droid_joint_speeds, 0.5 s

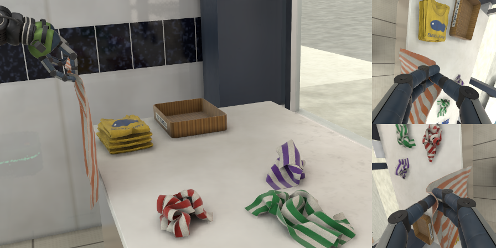R joints -36 -25 142 -49 -59 -139, 424 -133 387, 56 -11 -82, -82 5 -57, 0, tips 0 -5 146, 12 5 148, -12 5 147. L joints -37 -25 142 -51 -62 -138, 422 131 387, 55 12 -83, 82 7 56, 0, tips 0 2 144, 12 1 146, -12 -4 148. Torso joints 841. Base. Camera 343 -1486 644, 28 91 -30, 95 -30 -5

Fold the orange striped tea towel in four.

[0.00, 0.00, 0.00, 0.00, 0.00, 0.00, 1.00, 0.000, 0.000, 0.000, 0.000, 0.000, 0.000, 0.000, 0.000, 0.000, 0.00, 0.00, 0.00, 0.00, 0.00, 0.00, 1.00, 0.000, 0.000, 0.000, 0.000, 0.000, 0.000, 0.000, 0.000, 0.000, 0.000, -0.001, 0.000, 0.000]
